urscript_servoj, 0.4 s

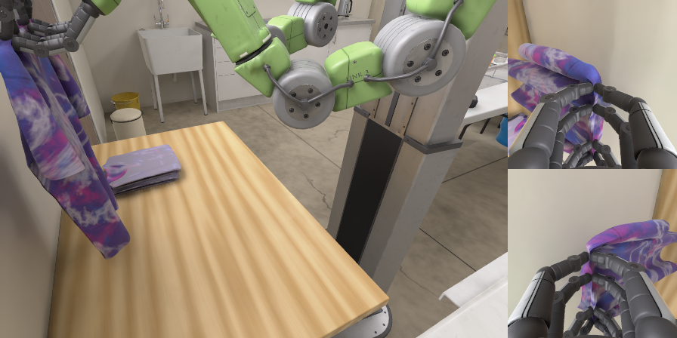R joints -18 2 64 75 139 104 -26, 662 -45 459, 81 11 -57, -57 -7 -82, 0, tips 18 -10 145, 18 5 142, -18 6 143, -18 -8 144. L joints -24 14 41 93 15 -119 -124, 648 74 457, 81 10 -57, 57 7 82, 0, tips 18 9 145, 18 -7 143, -18 -7 143, -18 8 144. Torso joints 806. Base. Camera 493 527 518, -27 -78 -57, -95 32 1
servoj([-0.3061, 0.0268, 1.1229, 1.3169, 2.4258, 1.8230, -0.4570]) # right
rq_move(255) # right
set_thumb([0.018, -0.010, 0.145]) # right
set_index([0.018, 0.005, 0.142]) # right
set_middle([-0.018, 0.006, 0.143]) # right
set_ring([-0.018, -0.008, 0.144]) # right
servoj([-0.4110, 0.2474, 0.7212, 1.6150, 0.2645, -2.0743, -2.1671]) # left
rq_move(255) # left
set_thumb([0.018, 0.009, 0.145]) # left
set_index([0.018, -0.007, 0.143]) # left
set_middle([-0.018, -0.007, 0.143]) # left
set_ring([-0.018, 0.008, 0.144]) # left
set_torso([0.806])
set_base([0.000, 0.000, 0.0000])

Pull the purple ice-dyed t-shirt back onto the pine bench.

servoj([-0.3155, 0.0326, 1.1201, 1.3110, 2.4179, 1.8204, -0.4523]) # right
set_thumb([0.018, 0.013, 0.131]) # right
set_index([0.018, -0.023, 0.125]) # right
set_middle([-0.018, -0.025, 0.123]) # right
set_ring([-0.018, 0.023, 0.124]) # right
servoj([-0.4006, 0.2433, 0.7223, 1.6192, 0.2725, -2.0725, -2.1708]) # left
set_thumb([0.018, -0.014, 0.131]) # left
set_index([0.018, 0.023, 0.124]) # left
set_middle([-0.018, 0.024, 0.124]) # left
set_ring([-0.018, -0.023, 0.124]) # left
set_base([0.000, -0.001, 0.0000])
